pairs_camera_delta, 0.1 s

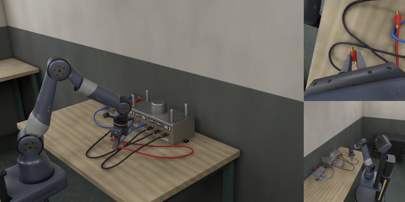R -173 219 1843, -19 89 41, 23 -37 90, 17. Base. Camera 938, -6 -93 -36

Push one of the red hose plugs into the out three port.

position x=-4 y=-59 z=-16 rotation rx=+0.8 ry=+12.4 rz=+4.9 grip=-17 | base forward=+0 left=+0 turn_left=+0.0
